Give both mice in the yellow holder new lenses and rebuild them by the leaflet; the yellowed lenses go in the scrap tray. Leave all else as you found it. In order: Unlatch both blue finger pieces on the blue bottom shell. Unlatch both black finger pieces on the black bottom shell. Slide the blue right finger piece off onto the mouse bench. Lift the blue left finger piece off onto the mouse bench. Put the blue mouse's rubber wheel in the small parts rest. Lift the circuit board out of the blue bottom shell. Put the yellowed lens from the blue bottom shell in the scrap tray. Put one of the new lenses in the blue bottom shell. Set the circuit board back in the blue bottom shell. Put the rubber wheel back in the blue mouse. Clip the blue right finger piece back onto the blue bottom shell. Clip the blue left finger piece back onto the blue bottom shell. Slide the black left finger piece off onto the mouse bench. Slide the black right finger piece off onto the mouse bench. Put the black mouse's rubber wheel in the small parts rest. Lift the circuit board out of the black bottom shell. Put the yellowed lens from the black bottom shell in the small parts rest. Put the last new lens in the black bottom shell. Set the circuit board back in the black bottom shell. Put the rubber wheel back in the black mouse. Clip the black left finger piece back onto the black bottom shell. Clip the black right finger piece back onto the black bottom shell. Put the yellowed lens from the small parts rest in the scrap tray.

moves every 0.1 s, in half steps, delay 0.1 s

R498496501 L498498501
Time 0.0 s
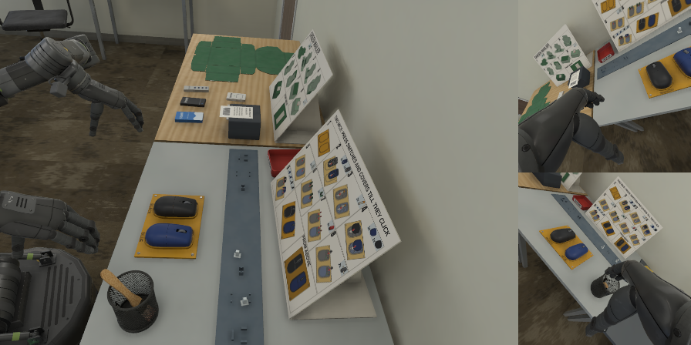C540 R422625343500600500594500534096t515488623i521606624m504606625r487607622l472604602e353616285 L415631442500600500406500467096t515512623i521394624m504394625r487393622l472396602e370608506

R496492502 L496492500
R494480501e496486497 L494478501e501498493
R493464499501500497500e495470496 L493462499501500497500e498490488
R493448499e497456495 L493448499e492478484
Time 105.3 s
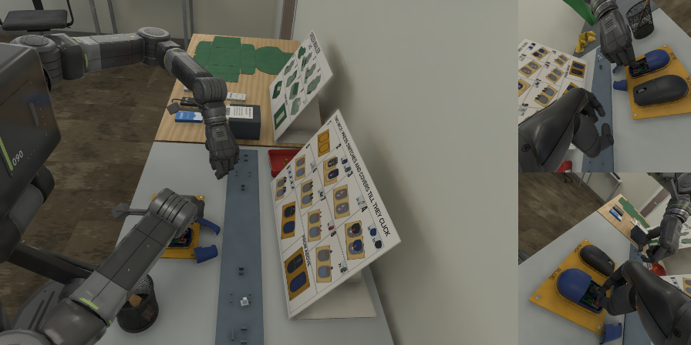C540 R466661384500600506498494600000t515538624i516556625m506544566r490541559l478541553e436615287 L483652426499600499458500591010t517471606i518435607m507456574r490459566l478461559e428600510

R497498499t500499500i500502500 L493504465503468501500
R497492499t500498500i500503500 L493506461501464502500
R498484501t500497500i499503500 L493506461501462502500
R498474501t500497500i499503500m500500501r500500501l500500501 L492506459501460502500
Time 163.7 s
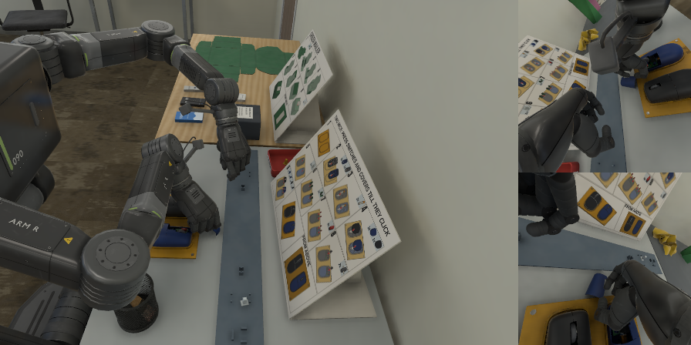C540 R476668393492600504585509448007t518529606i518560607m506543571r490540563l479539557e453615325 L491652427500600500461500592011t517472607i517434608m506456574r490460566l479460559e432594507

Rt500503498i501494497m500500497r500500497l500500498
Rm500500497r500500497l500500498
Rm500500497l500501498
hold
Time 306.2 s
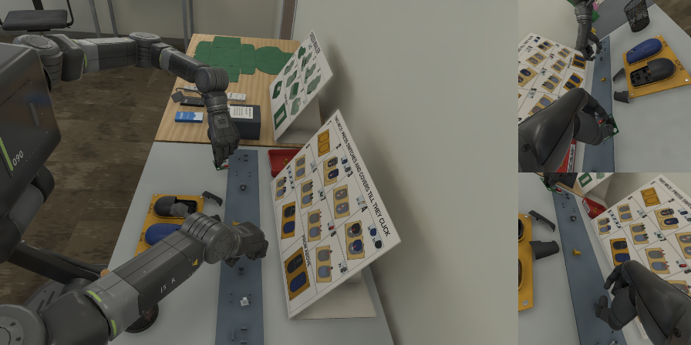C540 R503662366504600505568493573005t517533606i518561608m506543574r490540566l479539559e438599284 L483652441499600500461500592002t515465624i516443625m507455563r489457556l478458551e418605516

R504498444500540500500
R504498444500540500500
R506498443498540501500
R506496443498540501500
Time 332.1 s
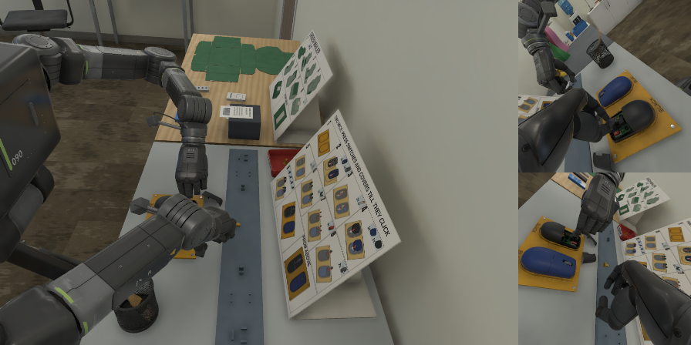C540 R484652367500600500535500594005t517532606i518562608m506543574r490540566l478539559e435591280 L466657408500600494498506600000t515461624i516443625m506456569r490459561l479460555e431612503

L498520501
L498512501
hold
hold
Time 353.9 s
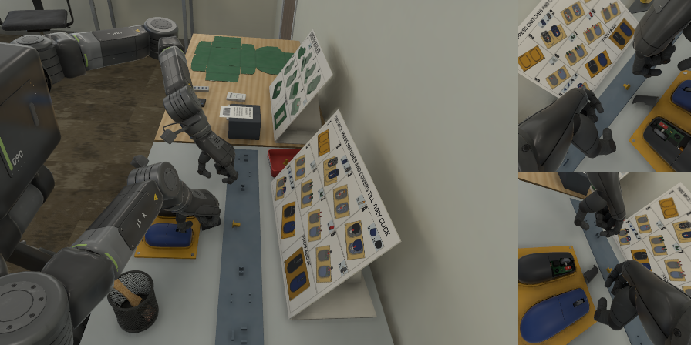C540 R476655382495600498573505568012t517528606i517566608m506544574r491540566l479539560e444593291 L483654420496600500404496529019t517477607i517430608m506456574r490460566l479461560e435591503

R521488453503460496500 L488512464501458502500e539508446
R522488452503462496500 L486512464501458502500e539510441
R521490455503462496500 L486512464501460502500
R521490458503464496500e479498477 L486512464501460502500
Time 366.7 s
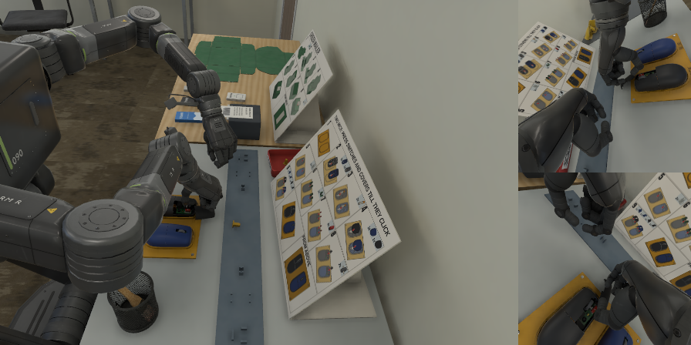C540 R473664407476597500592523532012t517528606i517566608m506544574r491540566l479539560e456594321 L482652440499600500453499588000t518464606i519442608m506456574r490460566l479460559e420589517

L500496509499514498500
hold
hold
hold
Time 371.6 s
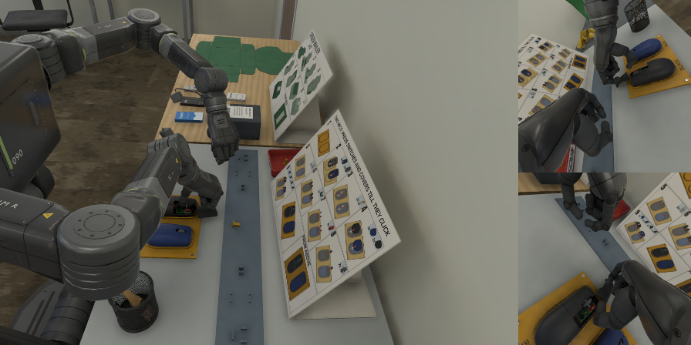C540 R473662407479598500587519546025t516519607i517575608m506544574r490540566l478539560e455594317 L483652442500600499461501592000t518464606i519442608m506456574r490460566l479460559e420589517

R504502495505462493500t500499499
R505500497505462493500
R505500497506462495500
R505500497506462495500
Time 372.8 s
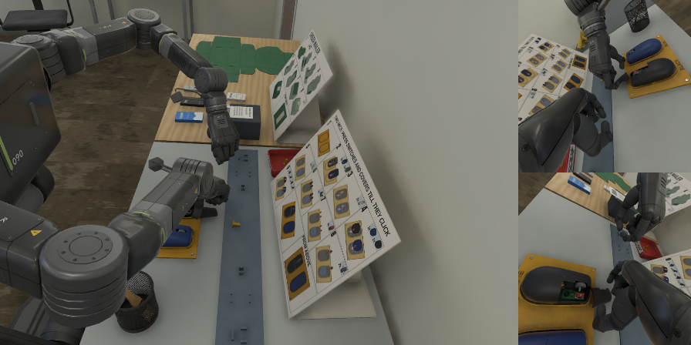C540 R477664406491600498533504594027t516518607i516576607m506544574r490540566l478539560e453596311 L483652442500600499461501592000t518464606i519442608m506456574r490460566l479460559e420590517

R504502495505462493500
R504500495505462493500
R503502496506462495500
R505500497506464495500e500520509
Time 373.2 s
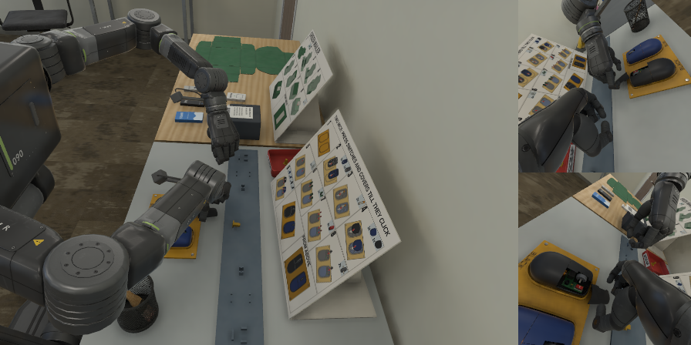C540 R478665406496600501508500600027t516518607i516576607m506544574r490540566l478539560e453601310 L483652442500600499461501592000t518464606i519442608m506456574r490460566l479460559e420590517

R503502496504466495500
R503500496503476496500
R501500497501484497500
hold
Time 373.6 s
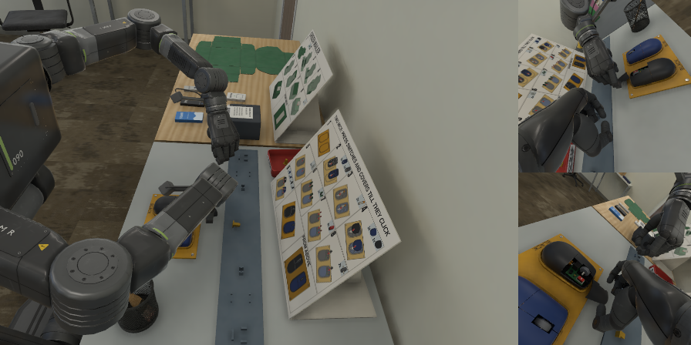C540 R479666406498600503486497599027t516518607i516576607m506544574r490540566l478539560e453604312 L483652442500600499461501592000t518464606i519442608m506456574r490460566l479460559e420590517

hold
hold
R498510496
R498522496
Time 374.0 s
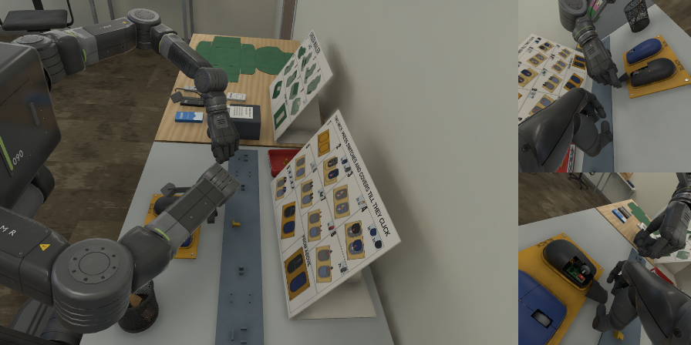C540 R480666405499600503483497598027t516518607i516576607m506544574r490540566l478539560e453605313 L483652442500600499461501592000t518464606i519442608m506456574r490460566l479460559e420590517

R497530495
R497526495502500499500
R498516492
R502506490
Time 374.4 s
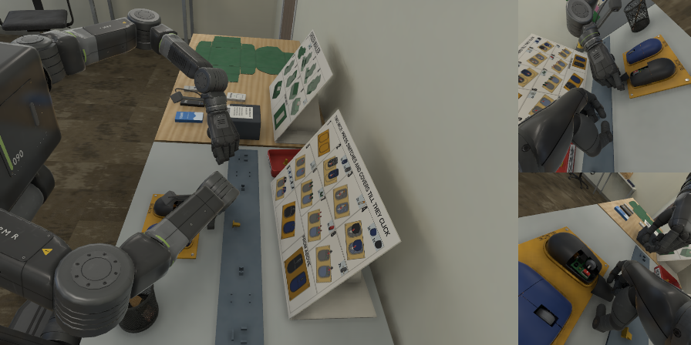C540 R480672405499600504483496598027t516518607i516576607m506544574r490540566l478539560e452608312 L483652442500600499461501592000t518464606i519442608m506456574r490460566l479460559e420590517

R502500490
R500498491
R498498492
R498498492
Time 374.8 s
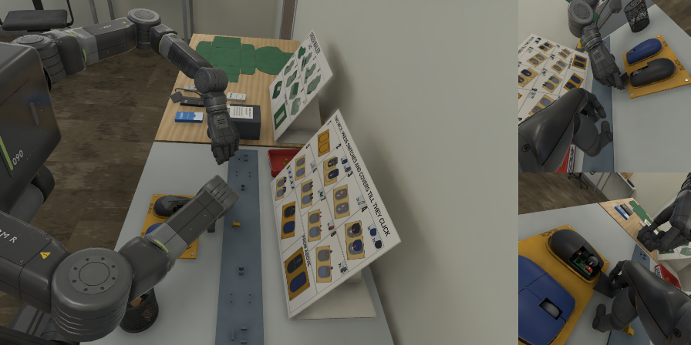C540 R480672403499600504483496598027t516518607i516576607m506544574r490540566l478539560e452609311 L483652442500600499461501592000t518464606i519442608m506456574r490460566l479460559e420590517

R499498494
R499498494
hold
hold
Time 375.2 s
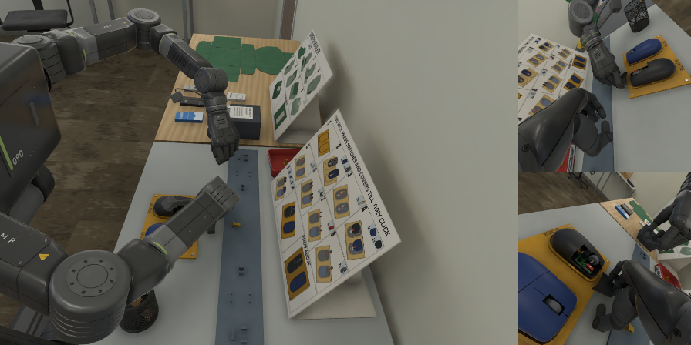C540 R480672402499600504483496598027t516518607i516576607m506544574r490540566l478539560e451609311 L483652442500600499461501592000t518464606i519442608m506456574r490460566l479460559e420590517

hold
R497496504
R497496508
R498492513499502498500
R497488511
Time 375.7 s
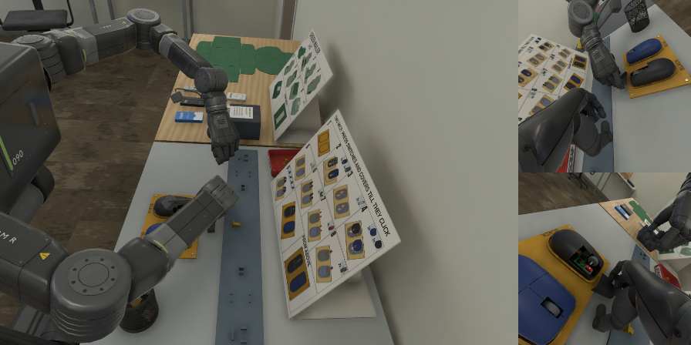C540 R480672403499600504483496598027t516518607i516576607m506544574r490540566l478539560e452609311 L483652442500600499461501592000t518464606i519442608m506456574r490460566l479460559e420590517

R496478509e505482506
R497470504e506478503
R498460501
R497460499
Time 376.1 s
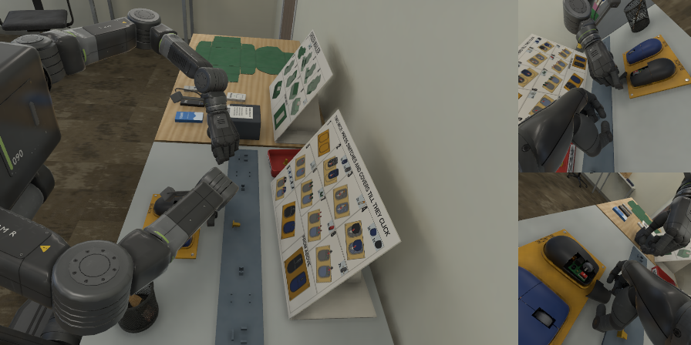C540 R480667405500600503484497599027t516518607i516576607m506544574r490540566l478539560e453606312 L483652442500600499460501592000t518464606i519442608m506456574r490460566l479460559e420590517

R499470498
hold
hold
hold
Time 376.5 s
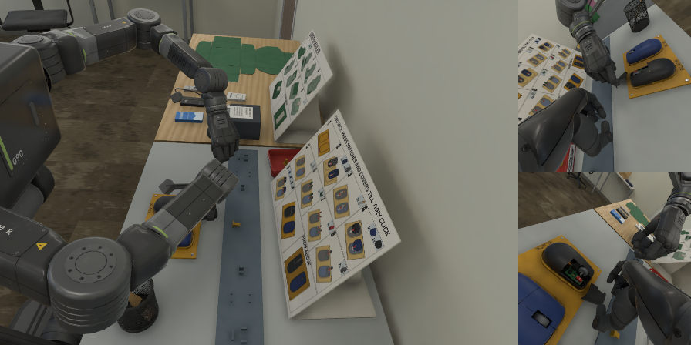C540 R480663405500600503484497599027t516518607i516576607m506544574r490540566l478539560e453603312 L483652442500600499461501592000t518464606i519442608m506456574r490460566l479460559e420590517

R497498499499506503500t501505500i500495501
R496498500499514503500i501490501
R495498498497526504500i500495500
R495496498496534505500t500502500i500495500
R494496501495538507500i500498500
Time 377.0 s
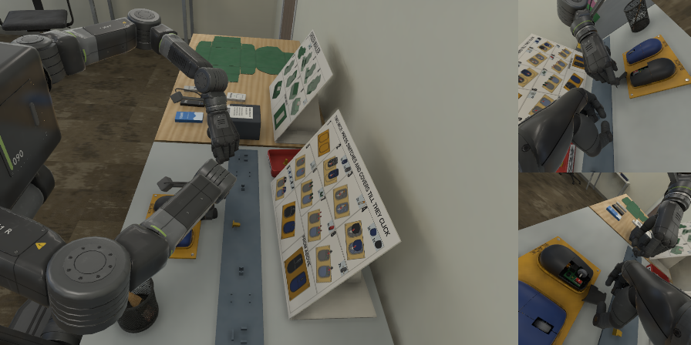C540 R479663405498600502496498600019t517522607i517569608m506544574r490540566l478539560e453601310 L483652442500600499461501592000t518464606i519442608m506456574r490460566l479460559e420590517

R494496501495540507500t500501500e504466498
R494496501497542506500t500504500 Le502492499
R494496501497542506500t500501499i500498499
R493496499497542506500t500505498i501494497m500500498r500501498l500500498
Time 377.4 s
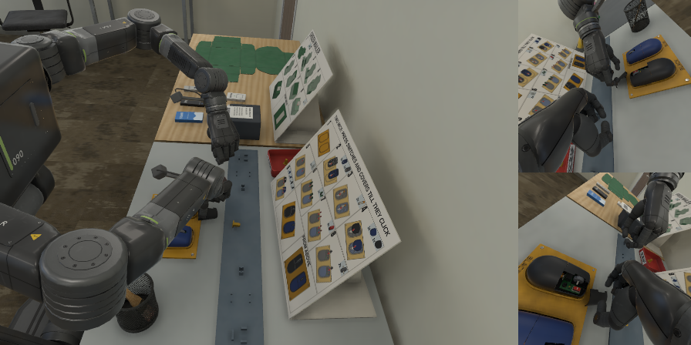C540 R478663406494600500520501598016t517524607i517567608m506544574r490540566l478539560e453596310 L483652442500600499460501592000t518464606i519442608m506456574r490460566l479460559e420589517

R495496498495540507500t500500499i500499500m499500500r499500500l501500500
R496496500494540505500t501504499i501497499m500500499r500500499l501500499
R494498501494542505500t500500501i499503501m500500501r500500501l500500501
R494498501495542507500t500500501m500500501
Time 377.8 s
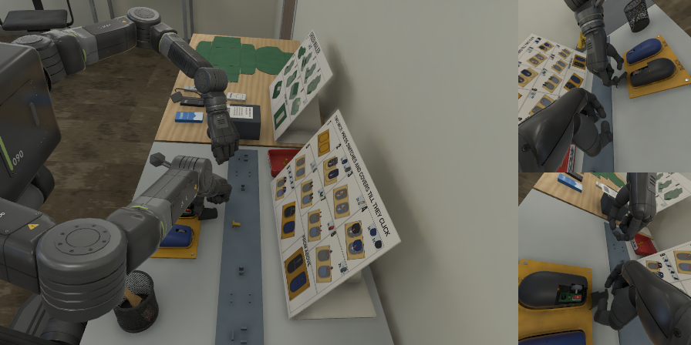C540 R478662406489599499546506589012t517527605i518564607m506543573r490540565l479539559e454592311 L483652442500600499461501592000t518464606i519442608m506456574r490460566l479460559e420589517

R495496498497542506500t500499501
R495496498497540506500
R496496500495540507500
R494498501495540507500
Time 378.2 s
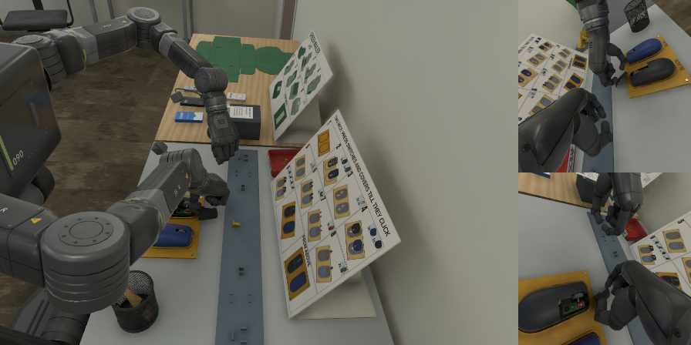C540 R476662406484599499571512570012t517527606i517566607m506543574r490540566l478539560e455591314 L483652442500600499461501592000t518464606i519442608m506456574r490460566l479460559e420589517

R496498500495542507500e506494524
R495498498494542505500
R496498497496540505500
R493500499496534505500
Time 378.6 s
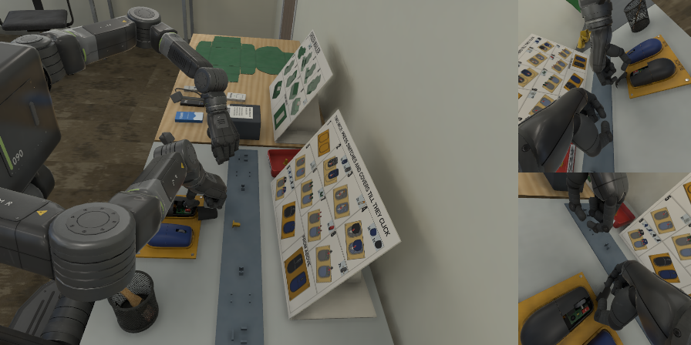C540 R476662406479598501585518549012t517527606i517566607m506543574r490540566l478539560e456590317 L483652442500600499460501592000t518464606i519442608m506456574r490460566l479460559e420588517

R493502499497526504500
R494502501499514503500
hold
hold
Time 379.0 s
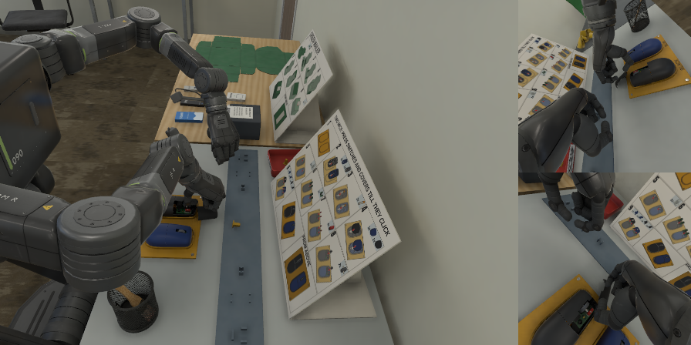C540 R475663407477597503592521533013t517527606i517566607m506543574r490540566l478539560e456591320 L483652442500600499460501592000t518464606i519442608m506456574r490460566l479460559e420588517

hold
R498506496497500499500
R495514496
R495518496
R495514496
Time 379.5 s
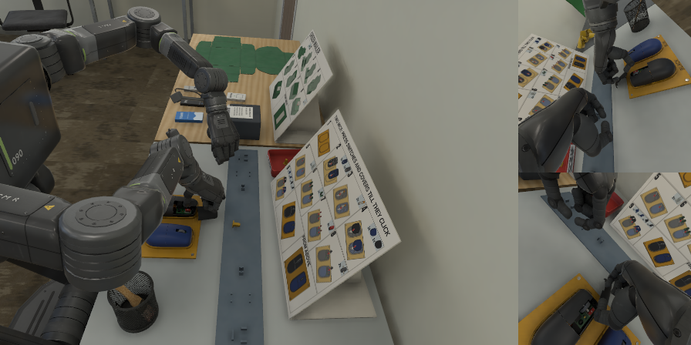C540 R475664406477597502592521532013t517527606i517566607m506543574r490540566l478539560e456592320 L483652442500600499461501592000t518464606i519442608m506456574r490460566l479460559e420588517

R496508497500500500500
hold
hold
hold
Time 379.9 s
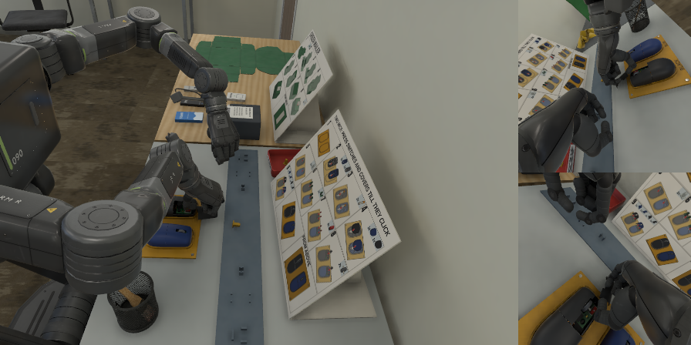C540 R474667406477597502592521532012t517527606i517566607m506543574r490540566l478539560e456593320 L483652442500600499461501592000t518464606i519442608m506456574r490460566l479460559e420588517

R499496498t500501500
R501496497t500503499i500497499m500500498r500500499l501500499
Rt501504499i501496499m500500497r500500497l501500497
Rm500500497
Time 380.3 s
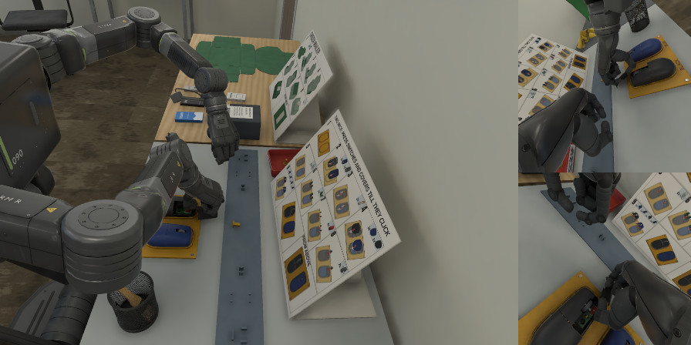C540 R474666406477597502592521532010t517529606i518565607m506543573r490540565l479539559e456593320 L483652442500600499461501592000t518464606i519442608m506456574r490460566l479460559e420588517

Rt500500501i500500501m500500502r500500501l500500501
Rt500499500i500500501
Rt500499501i500501501
Rr500500501
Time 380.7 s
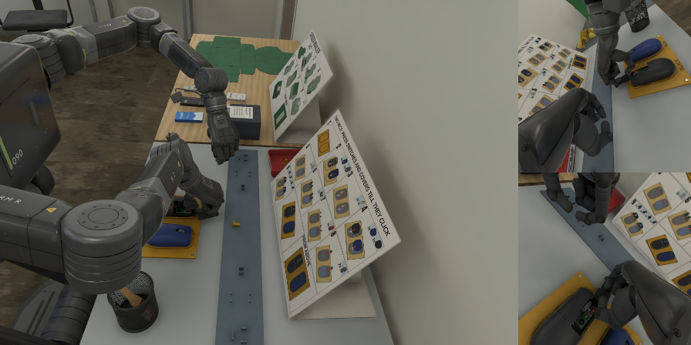C540 R474666406477597502592521532008t518530606i518564607m506543573r490540565l479539559e456593320 L483652442500600499461501592000t518464606i519442608m506456574r490460566l479460559e420588517

hold
R498494496
R498488496
R499480498e501484502
R499472498
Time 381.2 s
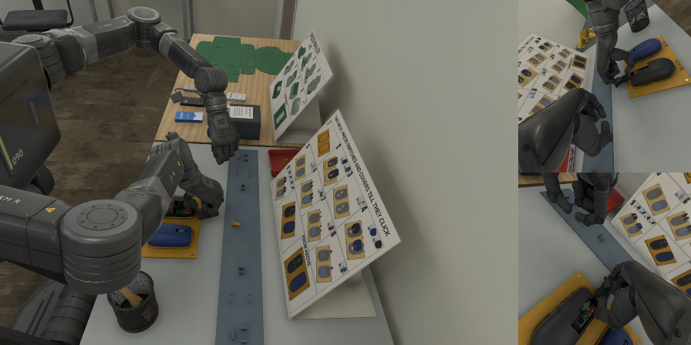C540 R474665406477597502592521532009t518530607i518564608m506543574r490540566l479539559e456593320 L483652442500600499461501592000t518464606i519442608m506456574r490460566l479460559e420588517

R496474497500496500500
R495482496501488497500
R495492494503478496500
R494496492503468494500
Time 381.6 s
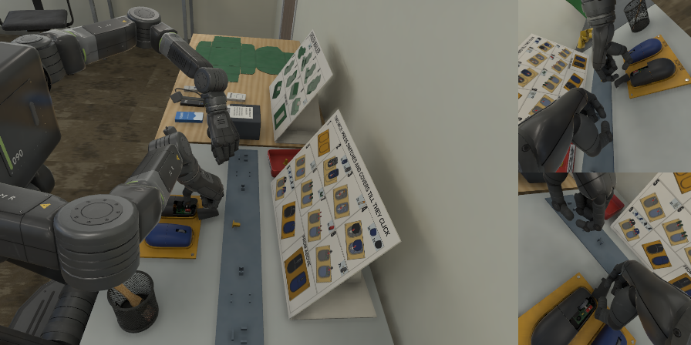C540 R474661405478598500590520539009t518530607i518564608m506543574r490540566l479539559e456589318 L483652442500600499461501592000t518464606i519442608m506456574r490460566l479460559e420588517

R494496492505462493500
R494494492505460493500
R494492492505460493500e492492477
R493492490504460491500e492488477
